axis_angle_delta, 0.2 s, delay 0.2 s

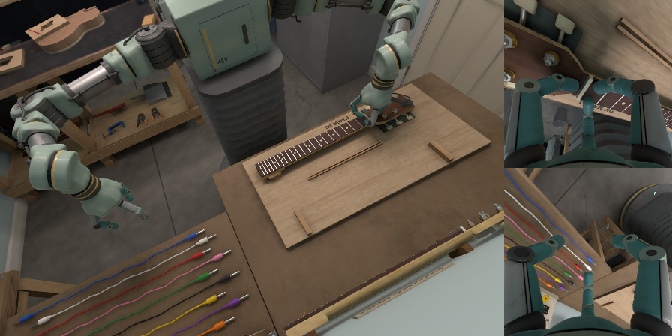R 420 -483 165, 0 0 -100, -36 93 0, 80, tips 0 -48 147, 42 24 147, -42 24 147. L 410 332 49, 0 -10 -99, 86 -51 5, 24, tips 0 18 132, 21 -12 132, -17 -9 132. Base. Camera 825 -177 739, -53 9 -84, 41 90 -16

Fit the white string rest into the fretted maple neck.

right position: 0.0 0.0 0.0; gripper: 8.0; thumb: 0.0 0.0 0.0; index: 0.0 0.0 0.0; middle: 0.0 0.0 0.0
left position: 0.0 0.0 0.8; gripper: 3.0; thumb: 0.0 0.7 0.1; index: 0.1 -0.1 0.0; middle: -0.5 -0.4 0.1
base: 0.0 0.0 0.0
